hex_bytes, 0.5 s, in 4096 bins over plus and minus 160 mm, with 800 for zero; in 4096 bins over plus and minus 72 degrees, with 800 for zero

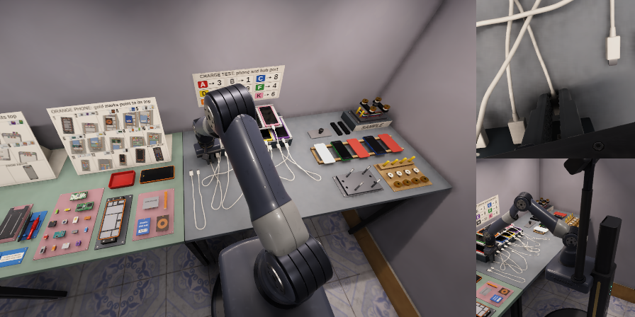R -133 722 546, 0 100 -1, -94 0 -34, 11. Base. Head -11 52. Camera 735, 0 79 61, 100 0 0

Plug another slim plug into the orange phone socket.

8037FB472800800800FF1800800800800800
